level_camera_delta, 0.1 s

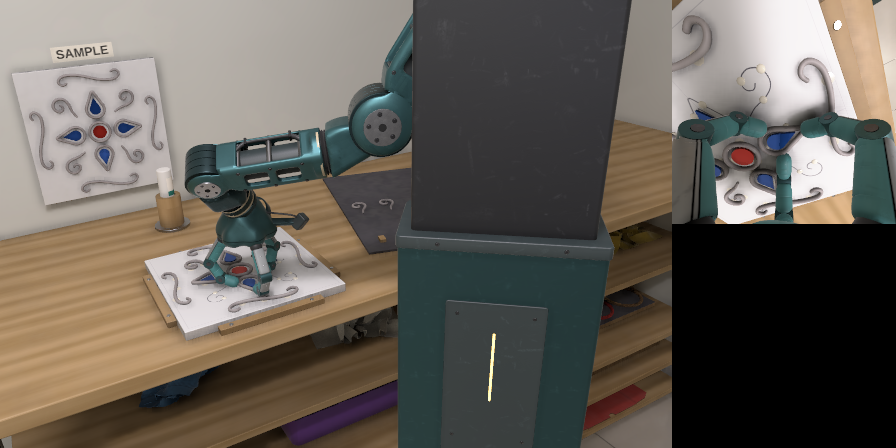R -166 523 918, 0 100 0, -52 0 -86, 43, tips 0 -30 137, 25 15 137, -26 15 137. Base. Camera 538, -2 41 91, 100 4 0

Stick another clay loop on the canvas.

R500499500500500500499i500501500m500501500 B500500500
